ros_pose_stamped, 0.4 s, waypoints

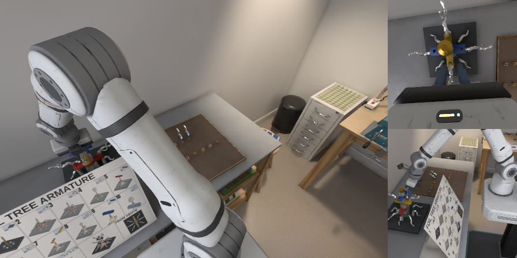R 596 213 195, 29 1 -96, -2 -100 -2, 25. Base. Camera -10 105 781, 57 -39 -72, -57 -82 0
pose: {position: {x: 0.5956, y: 0.2129, z: 0.1949}, orientation: {x: -0.989, y: 0.012, z: -0.145, w: 0.006}}
gripper: {position: 0.0254}
base: {forward: 0.0000, left: 0.0000, turn_left: 0.000}

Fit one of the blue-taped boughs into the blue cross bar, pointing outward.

pose: {position: {x: 0.5902, y: 0.1548, z: 0.2101}, orientation: {x: -0.962, y: 0.245, z: -0.116, w: -0.034}}
base: {forward: 0.0001, left: 0.0000, turn_left: 0.000}
